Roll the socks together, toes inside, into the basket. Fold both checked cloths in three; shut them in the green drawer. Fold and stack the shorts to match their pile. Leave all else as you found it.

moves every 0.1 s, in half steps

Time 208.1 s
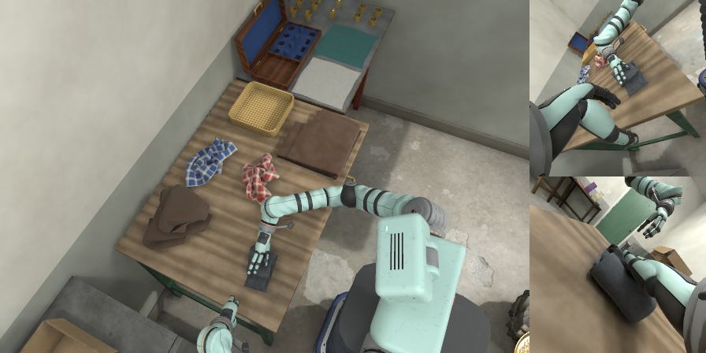C560 R481841358484593466462463415025t546587563i522621581m503629585e565810405 L462809301500600500488500401058t513496605i517425606m504425605e490765213

R520498537500508500500
R521498541500508500500
R520498539500508500500
R520498537500508500500
R521498532500508500500
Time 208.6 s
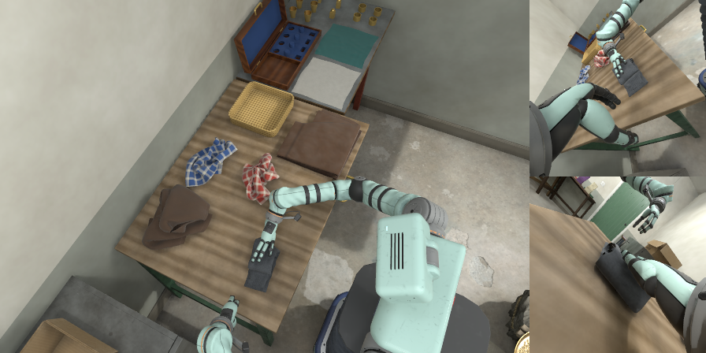C560 R486841368481593468455463419025t546587563i522621581m503629585e574810411 L462809301500600500488500401058t513496605i517425606m504425605e490765213

R521498530500506500500
R522498528498506500500
R524500526498508500500
R524500526500508500500
R526498525500506500500
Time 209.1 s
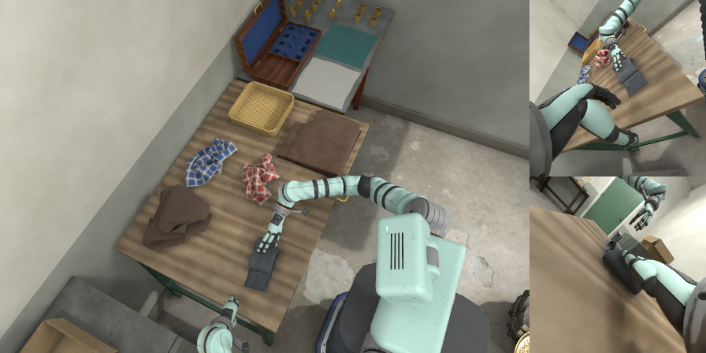C560 R492842376479593469450462422025t546587563i522621581m503629585e582811415 L462809302500600500488500401058t513496605i517425606m504425605e490765213

R528500525500506500500
R527500523500506500500
R529500522500508500500
R531500520500508500500
R529498520500506500500
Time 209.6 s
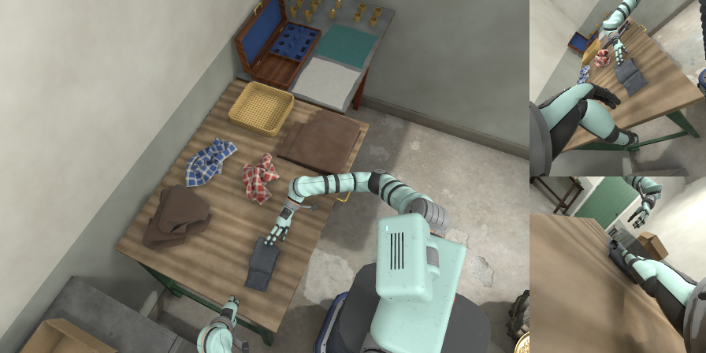C560 R499842382477593470444462426025t546587563i522621581m503629585e592811418 L462809302500600500488500401058t513496605i517425606m504425605e489765213

R529498520500506498500
R529500520500508498500
R529500522500508500500
R529500522500506500500
R529500520500506500500
